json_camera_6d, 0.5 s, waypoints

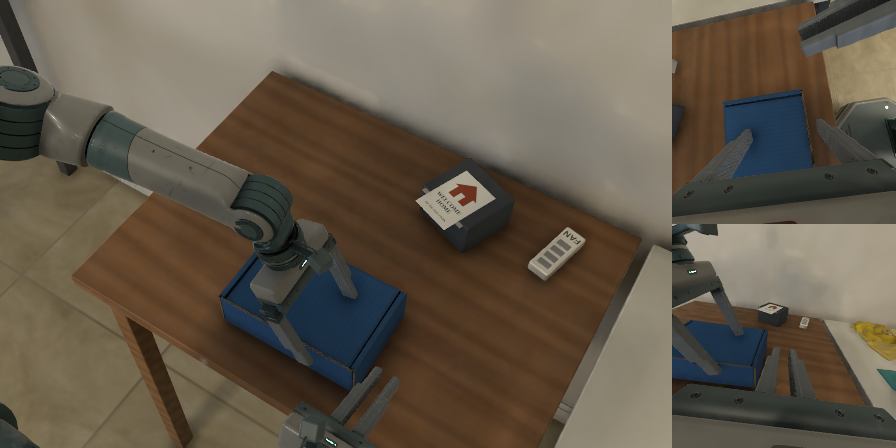R 65 220 1108, 50 -44 75, 85 43 -31, 16. L -14 150 1215, 33 66 68, -52 72 -45, 119. Base. Camera 1157, 0 -59 -81
{"right": {"position": [0.065, 0.220, 1.108], "rotation": [0.189, -0.786, -0.588, 0.846, 0.434, -0.309], "gripper": 0.016}, "left": {"position": [-0.014, 0.150, 1.215], "rotation": [0.788, 0.205, -0.580, -0.521, 0.723, -0.454], "gripper": 0.119}, "base": [0.000, 0.000, 0.000]}

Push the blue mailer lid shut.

{"right": {"position": [0.076, 0.181, 1.138], "rotation": [0.096, -0.890, -0.447, 0.925, 0.246, -0.291], "gripper": 0.056}, "left": {"position": [-0.023, 0.134, 1.198], "rotation": [0.797, 0.195, -0.571, -0.515, 0.714, -0.475], "gripper": 0.118}, "base": [0.000, 0.000, 0.000]}
